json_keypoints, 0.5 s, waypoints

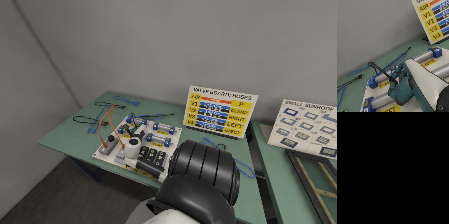R 441 -447 88, 82 -33 -47, -38 -93 0, 2, tips 16 35 106, 18 58 108, 7 46 62, -10 43 55, -23 42 51. Base. Head -64 40. Camera 31 -81 660, 32 -68 -65, -90 -43 1
{"arm": {"points": [342.6, -407.2, 144.5, 444.8, -437.0, 88.0, 436.4, -457.6, 88.0], "thumb": [16.4, 34.7, 106.0], "index": [18.2, 58.0, 107.9], "middle": [6.5, 45.8, 61.5], "ring": [-9.9, 43.1, 55.3], "little": [-22.6, 42.0, 50.6]}, "base": [0.0, 0.0, 0.000], "head": [-1.125, 0.706]}

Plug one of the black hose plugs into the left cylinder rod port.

{"arm": {"points": [350.6, -411.4, 135.4, 452.4, -442.2, 78.9, 444.9, -460.7, 78.9], "thumb": [16.5, 43.1, 102.3], "index": [20.3, 47.0, 100.9], "middle": [6.6, 44.9, 62.3], "ring": [-10.6, 43.0, 55.4], "little": [-22.3, 41.7, 51.0]}, "base": [-0.1, -0.1, 0.000]}
